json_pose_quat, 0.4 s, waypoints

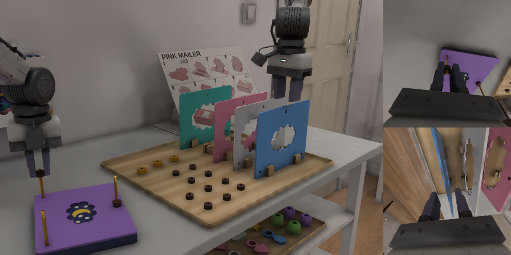R -166 -213 202, 0 0 -100, 98 -21 0, 34. L 164 271 90, 0 0 -100, -53 -85 0, 16. Base. Camera -508 675 400, 55 -78 -29, -81 -58 0
{"right": {"position": [-0.166, -0.213, 0.202], "rotation": [0.002, 0.777, 0.629, 0.001], "gripper": 0.034}, "left": {"position": [0.164, 0.271, 0.090], "rotation": [0.001, 0.961, -0.276, -0.001], "gripper": 0.016}, "base": [0.000, 0.000, 0.000]}

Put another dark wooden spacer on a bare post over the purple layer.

{"right": {"position": [-0.166, -0.214, 0.202]}, "left": {"position": [0.164, 0.271, 0.045], "rotation": [0.000, 0.961, -0.276, -0.001], "gripper": 0.031}}
